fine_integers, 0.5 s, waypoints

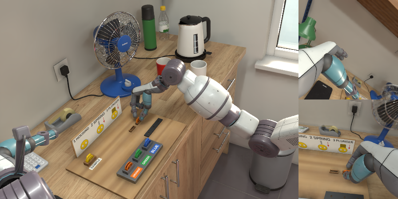R 838 -335 51, 11 39 -91, 94 -35 -3, 5, tips 22 40 153, 24 77 155, 9 54 93. L 814 241 456, 31 -87 -37, -94 -34 1, 119, tips 21 13 152, 30 -130 154, 6 -130 154. Camera 357 549 873, 35 -72 -60, -92 -38 -8
83762,-33488,5073,-23323,-16131,-4698,470,2178,4034,15330,2353,7662,15512,890,5425,9275,81439,24073,45641,17812,-12406,11976,11900,2138,1349,15194,2994,-12955,15361,578,-13006,15449

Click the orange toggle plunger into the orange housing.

83849,-33461,4061,-23337,-16129,-4708,516,2190,4021,15353,2401,7653,15492,891,5423,9284,81444,24067,45643,17809,-12406,11976,11900,2134,1349,15194,2993,-12955,15362,578,-13005,15450
